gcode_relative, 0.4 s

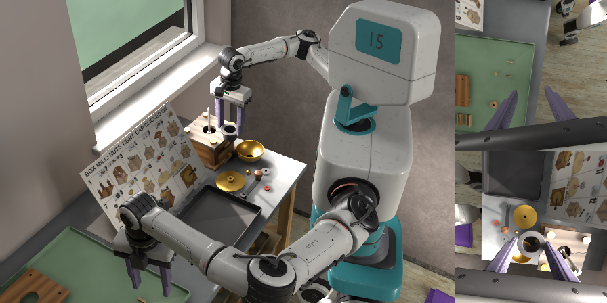R 446 -263 203, 1 -1 -100, 94 -33 1, 65. L 470 400 227, 0 0 -100, -100 3 0, 64. Base. Camera 137 1009 1215, 18 -74 -65, -97 -24 0

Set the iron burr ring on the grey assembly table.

T1 G91 G1 X-56.8 Y47.1 Z-56.3 A0.0 B0.0 C0.0 S55.2
